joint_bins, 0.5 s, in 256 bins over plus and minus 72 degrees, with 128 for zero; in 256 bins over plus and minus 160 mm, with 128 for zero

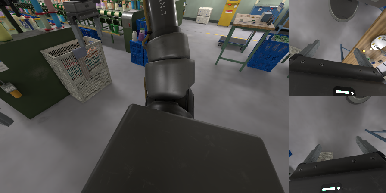R joints -18 147 18 87 -83 53 109, 441 -482 404, 1 0 -100, 0 100 0, 110. L joints 156 -1 -98 101 -59 61 -154, 308 -34 420, 1 0 -100, 0 100 0, 110. Torso joints 665. Base. Head -72 46. Camera 68 -76 563, 22 -66 -72, -95 -31 -1

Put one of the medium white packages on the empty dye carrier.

130 127 128 130 127 127 129 255 129 129 130 129 128 128 130 255 128 227 128 128 128 128
